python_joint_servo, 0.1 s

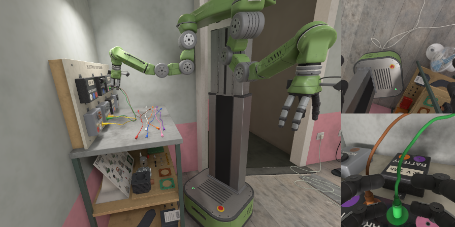R joints 32 5 70 46 28 -131 -55, 488 -551 1088, 4 -41 -91, 47 81 -35, 27, tips 19 -22 131, 18 22 131, -18 21 131, -18 -22 131. L joints 61 -43 90 68 115 154 -134, 240 478 1001, 0 0 -100, 99 -14 0, 126, tips 18 74 147, 18 -74 147, -18 -74 147, -18 74 147. Torso joints 781. Base. Camera 876 598 1199, -58 -76 -28, -78 62 -7
right.servo_j([0.564, 0.090, 1.220, 0.802, 0.495, -2.293, -0.955])
right.gripper.move(0.027)
right.move_thumb(0.019, -0.022, 0.131)
right.move_index(0.018, 0.022, 0.131)
right.move_middle(-0.018, 0.021, 0.131)
right.move_ring(-0.018, -0.022, 0.131)
left.servo_j([1.060, -0.756, 1.572, 1.190, 2.001, 2.695, -2.345])
left.gripper.move(0.126)
left.move_thumb(0.018, 0.074, 0.147)
left.move_index(0.018, -0.074, 0.147)
left.move_middle(-0.018, -0.074, 0.147)
left.move_ring(-0.018, 0.074, 0.147)
torso.move(0.781)
base.move(0.000, 0.000, 0.000)

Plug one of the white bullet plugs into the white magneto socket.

right.servo_j([0.538, -0.021, 1.348, 0.835, 0.571, -2.403, -0.913])
right.gripper.move(0.025)
right.move_thumb(0.019, -0.021, 0.130)
right.move_index(0.018, 0.021, 0.131)
right.move_middle(-0.018, 0.021, 0.130)
right.move_ring(-0.018, -0.021, 0.131)
left.servo_j([1.061, -0.755, 1.573, 1.189, 2.001, 2.695, -2.347])
